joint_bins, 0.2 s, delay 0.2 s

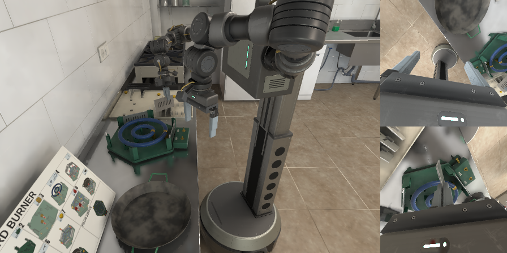R joints 70 60 -81 121 -71 -1 105, 410 -285 191, -2 35 -94, -68 68 27, 2. L joints 131 48 -121 128 -74 22 -172, 418 324 383, 0 0 -100, 38 -93 0, 110. Torso joints 878. Base. Camera 622 927 790, -23 -81 -54, -96 28 -1

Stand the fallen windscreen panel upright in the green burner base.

159 111 84 125 139 122 79 1 128 128 128 128 128 128 128 255 128 128 128 128
